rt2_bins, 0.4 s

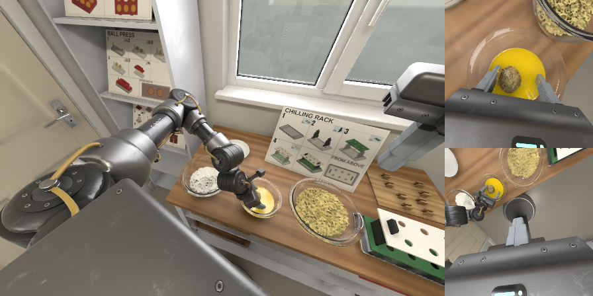R 377 -82 470, 0 0 -100, 0 -100 0, 0. L 435 84 60, 43 -40 -81, -68 -73 1, 74. Base. Head 34 46. Camera 117 47 643, 58 39 -72, 57 -82 0

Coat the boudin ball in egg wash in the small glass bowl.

0 128 128 128 128 128 128 254 130 129 127 128 134 182 84 128 128 128 128 128
